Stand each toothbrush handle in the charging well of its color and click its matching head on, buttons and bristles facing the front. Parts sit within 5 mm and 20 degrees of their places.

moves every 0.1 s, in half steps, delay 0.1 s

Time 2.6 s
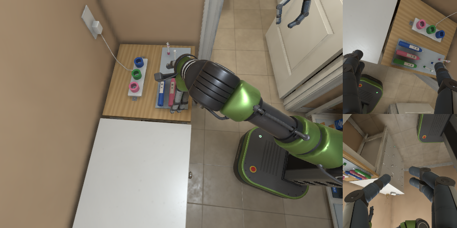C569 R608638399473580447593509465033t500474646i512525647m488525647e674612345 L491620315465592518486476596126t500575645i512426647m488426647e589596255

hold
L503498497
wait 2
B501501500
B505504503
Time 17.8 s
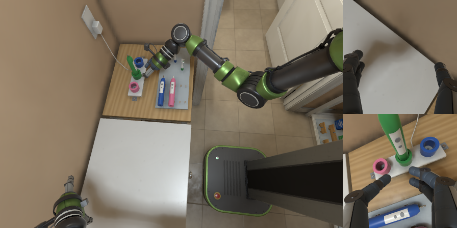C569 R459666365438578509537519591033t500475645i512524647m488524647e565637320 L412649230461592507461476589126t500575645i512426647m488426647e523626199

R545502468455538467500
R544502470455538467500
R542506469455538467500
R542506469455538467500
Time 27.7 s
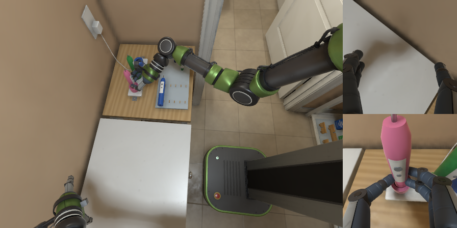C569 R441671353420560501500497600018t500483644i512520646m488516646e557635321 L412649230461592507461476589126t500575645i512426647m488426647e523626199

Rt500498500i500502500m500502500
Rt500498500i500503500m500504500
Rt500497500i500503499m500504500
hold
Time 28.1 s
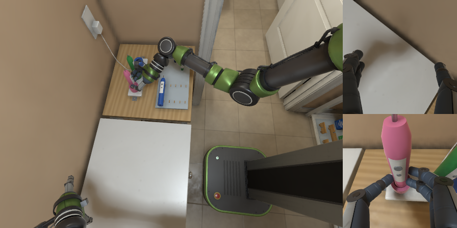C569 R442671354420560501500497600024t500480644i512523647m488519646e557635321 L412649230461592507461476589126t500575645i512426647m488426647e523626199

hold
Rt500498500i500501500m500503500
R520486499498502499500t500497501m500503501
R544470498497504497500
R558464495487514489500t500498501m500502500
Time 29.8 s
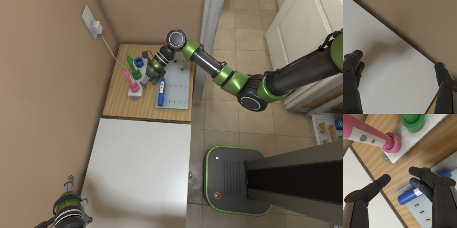C569 R461668349459591489563537569034t500474646i512524646m488525646e565638317 L412649230461592507461476589126t500575645i512426647m488426647e523626199

R525504491461538467500
R525506491461538467500
R526508493461538467500
R526510493461538467500
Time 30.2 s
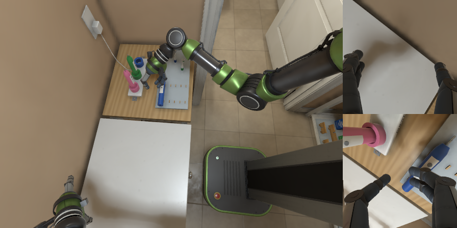C569 R466669347473593475583535542034t500474646i512524646m488525646e564638318 L411649230461592507461476589126t500575645i512426647m488426647e523626199

R524510493461538467500
R524510493461536467500
R527510491461536467500
R526510493466532471500
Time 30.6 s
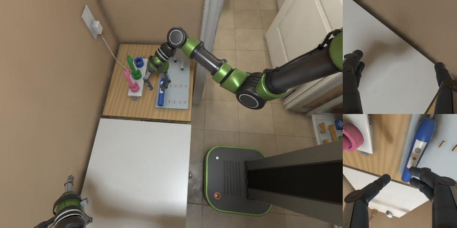C569 R470671346484589457596524514034t500474646i512524646m488525646e564637319 L411649230461592507461476589126t500575645i512426647m488426647e523626199

R524508494473528476500
R517504496483518484500
hold
hold
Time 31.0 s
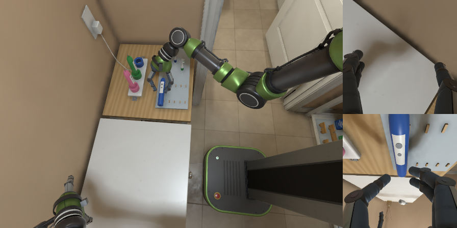C569 R474673345488582444599510493034t500474646i512524646m488525646e564637319 L411649230461592507461476589126t500575645i512426647m488426647e523626199

hold
R503522497498500499500
R503544497
R503556499
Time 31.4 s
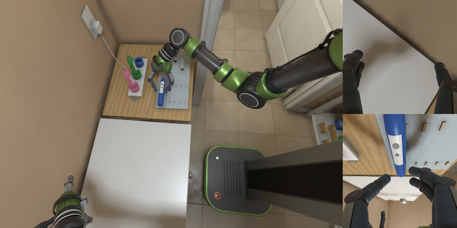C569 R474674344488581443599509492034t500474646i512524646m488525646e564637319 L411649230461592507461476589126t500575645i512426647m488426647e523626199

R500548500
R500530500
R501512498
Ri500501501
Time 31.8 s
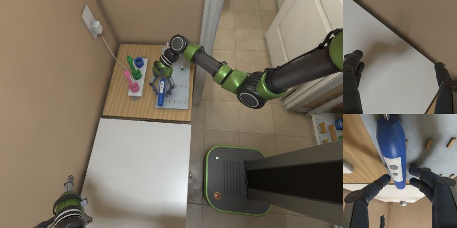C569 R474683344489581442599508492034t500474646i512524646m488525646e564637320 L411649230461592507461476589126t500575645i512426647m488426647e523626199

Rt500504500i500497501m500496500
Rt500505500i500491501m500490500
Rt500505500
Rt500505500i500495500m500495500
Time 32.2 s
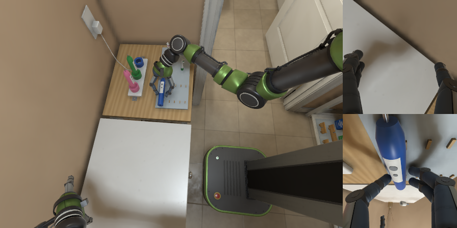C569 R474683344489581442599508492029t500477646i512523646m488522646e564637320 L412649230461592507461476589126t500575645i512426647m488426647e523626199

Rt500501500m500499500
Rt500516494i500488496m500490496
Rt500530485i500477490m500478490
Rt500537477i500470485m500472485
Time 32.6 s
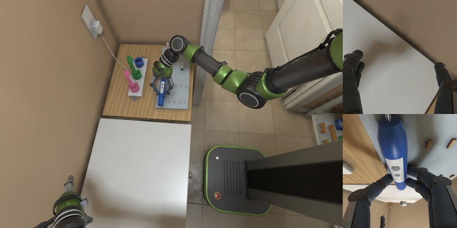C569 R474683344489581442599508492020t500480645i512519646m488516646e564637320 L412649230461592507461476589126t500575645i512426647m488426647e523626199

Rt500535479i500470486m500473486
Rt500535479i500468485m500471485
Rt500535479i500467484m500470484
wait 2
R505472498
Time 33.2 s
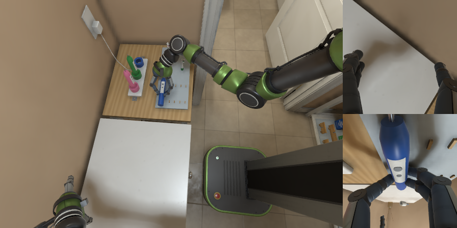C569 R474683344489581442599509492018t500482644i512519646m488516646e564637320 L412649230461592507461476589126t500575645i512426647m488426647e523626199

R504442501503498503500
R496422516514486514500t500533480i500468484m500471485
R486426529526474526500t500528485i500472487m500475488
R478442539537466532500
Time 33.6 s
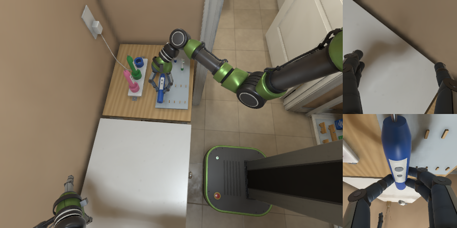C569 R474674346487583446599513497018t500482644i512519646m488516646e564637320 L411649230461592507461476589126t500575645i512426647m488426647e523626199

R473456545540462535500t500532482i500469485m500472486
R470466548540460535500t500535479i500466483m500470484
R470470548539460537500
R470472548539460537500
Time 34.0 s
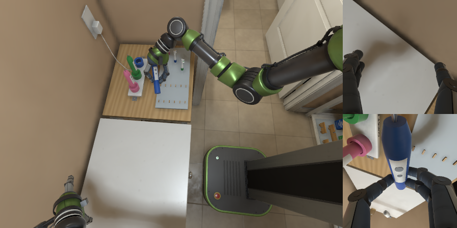C569 R469667355480591463592531525018t500482644i512519646m488516646e561636323 L411649230461592507461476589126t500575645i512426647m488426647e523626199

R472474549541462538500
R472474549541462538500
R472476549541462538500
R472476549542460536500
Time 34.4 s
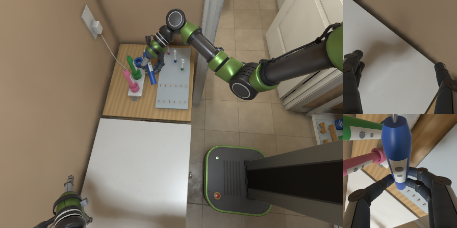C569 R463663364466592480574539554018t500483644i512519646m488516646e558634327 L411649230461592507461476589126t500575645i512426647m488426647e523626199

R469478550542460536500
R472480549542460536500
R471480551539460537500
R472482549539462537500
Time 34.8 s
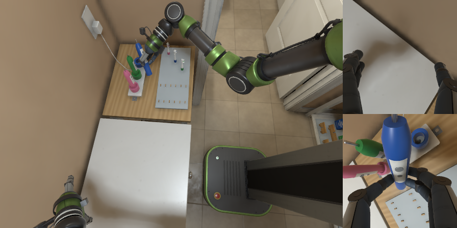C569 R457659374450586492549536580018t500483644i512519646m488516646e555632331 L411649230461592507461476589126t500575645i512426647m488426647e523626199

R470482548541462538500
R469484546541460538500
R466486547542460536500
R467492545540462535500
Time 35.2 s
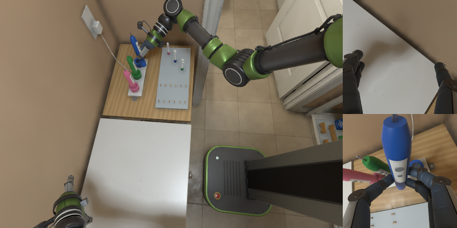C569 R451656383432574498521522595018t500483644i512519646m488516646e552628337 L412649230461592507461476589126t500575645i512426647m488426647e523626199

R469502541538464534500
R476522529528472526500t500534480i500466482m500469483
R484538517519482516500
R495532507510490508500
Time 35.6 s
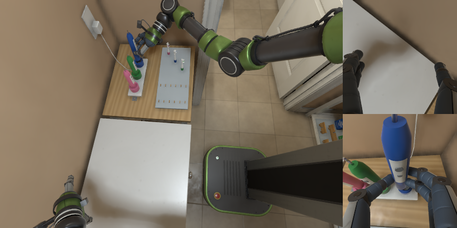C569 R445658390420561497499503600018t500482644i512519646m488516646e548623344 L411649230461592507461476589126t500575645i512426647m488426647e523626199

R500516500
hold
hold
hold
R503498499502502501500
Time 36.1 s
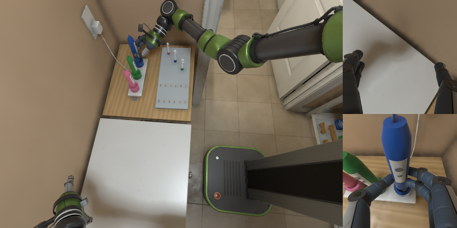C569 R445662391419559496496500600018t500482644i512519646m488516646e547621346 L412649230461592507461476589126t500575645i512426647m488426647e523626199

R503500499503506499500
R501500496505512498500
R502500494505516498500
R502502494505516498500
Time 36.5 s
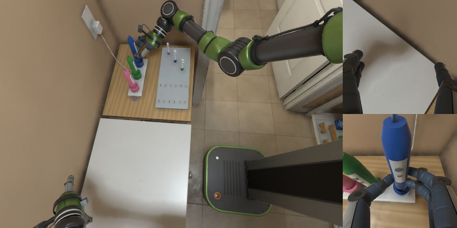C569 R445662391420560501500498600018t500482644i512519646m488516646e547623344 L411649230461592507461476589126t500575645i512426647m488426647e523626199

R503506497505512498500
R501508496
R501510498
R501510498
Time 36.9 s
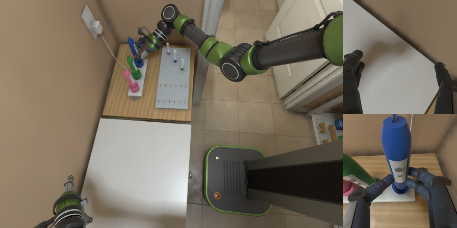C569 R445664391421561508507496600018t500482644i512519646m488516646e549625341 L412649230461592507461476589126t500575645i512426647m488426647e523626199

R503510499
R503510497
R503510497
R503512497t500533481i500465481
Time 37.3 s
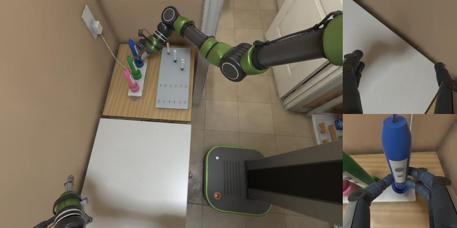C569 R445666391421561508507496600018t500482644i512519646m488516646e549625341 L411649230461592507461476589126t500575645i512426647m488426647e523626199

R503512499
R503510499
R501510498
R501510496
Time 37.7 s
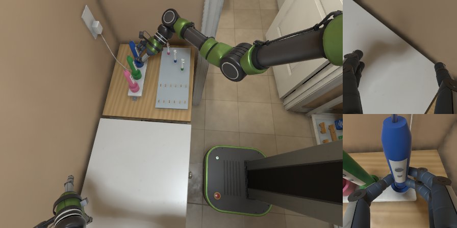C569 R445669391421560508507496600018t500482644i512519646m488516646e549625341 L411649230461592507461476589126t500575645i512426647m488426647e523626199

R501510496
R503510497
hold
R503500499
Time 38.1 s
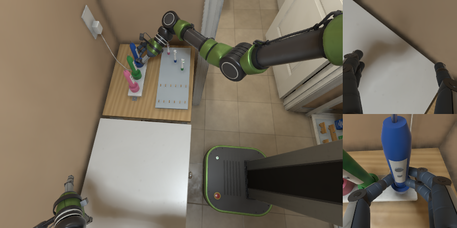C569 R445671391421560508507496600018t500482644i512519646m488516646e549625341 L411649230461592507461476589126t500575645i512426647m488426647e523626199

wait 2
Rt500523489i500476489m500479490
Rt500506498i500494498m500495498
Rt500499500i500501500m500501500
Rt500498500i500502500m500503500
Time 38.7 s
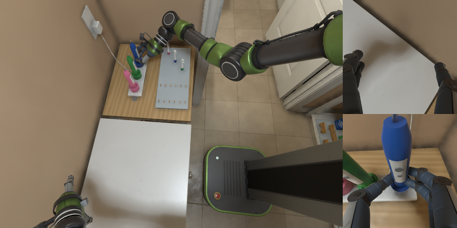C569 R445671391421560508507496600020t500481644i512520646m488516646e549625341 L412649230461592507461476589126t500575645i512426647m488426647e523626199

Rt500497500i500503500m500503500
Rt500497500i500503500m500503500
hold
Rm500504500
R510492497t500498501m500504500
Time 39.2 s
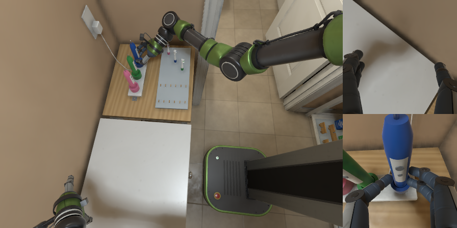C569 R445671391421561508507496600027t500478644i512524647m488520646e549625341 L411649230461592507461476589126t500575645i512426647m488426647e523626199

R533474494t500497501m500504500
R561458492501504503500m500503501
R589448486502508505500t500498501
R606448482502512507500t500501501i500499500m500500501
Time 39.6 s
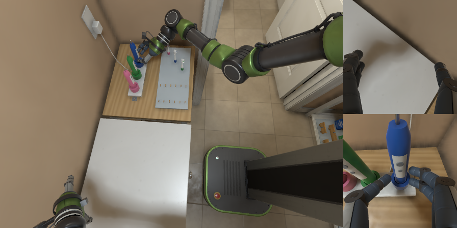C569 R449668390421560509507496600032t500475645i512524647m488524646e553628338 L411649230461592507461476589126t500575645i512426647m488426647e523626199

R614452479503516510500t500511497i500491498m500492498
R616458479502518512500t500503500i500497500m500496500
R618464480502520512500t500512496i500490497m500489497
R620468481502520512500t500497502i500501501m500501501
